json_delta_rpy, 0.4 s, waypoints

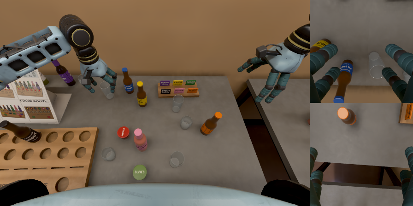R 423 -330 1125, -1 15 -99, 100 8 0, 112, tips 19 -66 131, 19 66 131, -19 66 131, -19 -66 131. L 472 208 1046, -1 0 -100, 0 100 0, 62, tips 19 39 131, 19 -39 131, -19 -39 131, -19 39 131. Base. Head 0 57. Camera 124 0 1468, 54 0 -84, 0 -100 0

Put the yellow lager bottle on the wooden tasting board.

{"right": {"position": {"x": 0.0, "y": -1.1, "z": -0.1}, "rotation": {"roll": 0.1, "pitch": 0.0, "yaw": 0.0}, "middle": {"middle_x": 0.0, "middle_y": -0.1, "middle_z": 0.0}}, "left": {"position": {"x": 58.8, "y": -141.5, "z": -23.4}, "rotation": {"roll": -0.1, "pitch": -0.4, "yaw": -0.8}, "index": {"index_x": 0.0, "index_y": -0.8, "index_z": 0.2}, "middle": {"middle_x": 0.0, "middle_y": 0.2, "middle_z": 0.0}, "ring": {"ring_x": 0.0, "ring_y": 0.2, "ring_z": 0.0}}, "base": {"forward": -0.1, "left": 0.1, "turn_left": 0.0}, "head": {"pan": 0.1, "tilt": 0.0}}
